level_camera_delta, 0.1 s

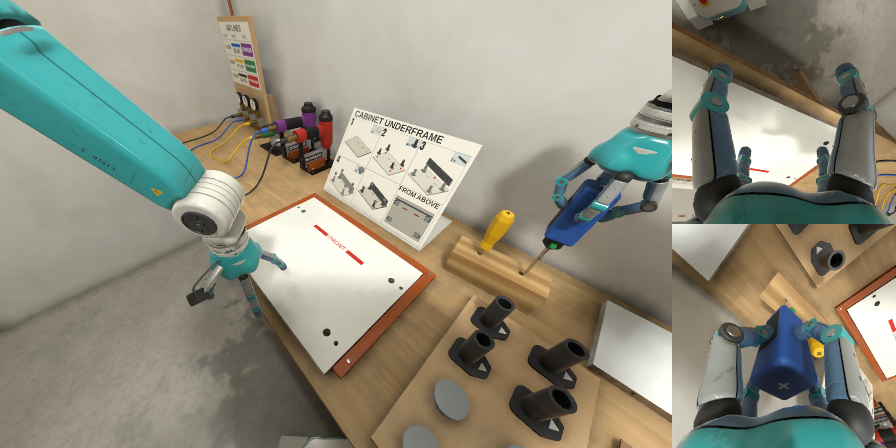R 408 229 290, 0 100 1, -72 -1 69, 34, tips 0 -23 121, 23 0 121, 0 25 122, -24 0 122. L -180 392 264, -7 99 12, -88 0 -47, 126, tips 0 72 123, 73 0 123, 0 -73 123, -73 0 123. Base. Head 2 42. Camera 480, 0 67 74, 100 0 0

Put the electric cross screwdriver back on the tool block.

R501501500500500500485t500538471i453500450m501451451r548500454 L500500500500500500499t500499500i500500500m500500500r500500500 B500500500
